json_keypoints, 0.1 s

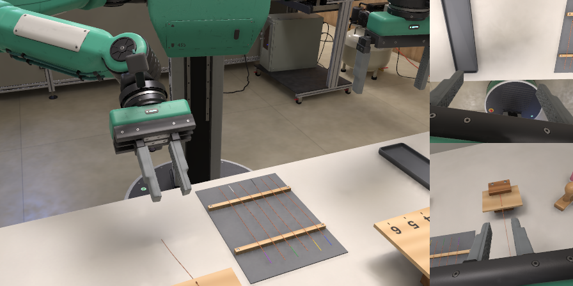R 785 -171 919, 82 17 -54, 20 -98 0, 30. L 620 233 976, 0 0 -100, 0 -100 0, 110. Camera 1236 -204 1258, -84 17 -51, 19 98 2
{"right": {"points": [686.9, -191.5, 984.8, 780.4, -146.6, 919.5, 790.6, -195.6, 919.5]}, "left": {"points": [620.1, 233.3, 1096.3, 619.8, 168.4, 976.2, 619.9, 298.4, 976.3]}}

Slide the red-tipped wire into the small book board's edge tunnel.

{"done": true}
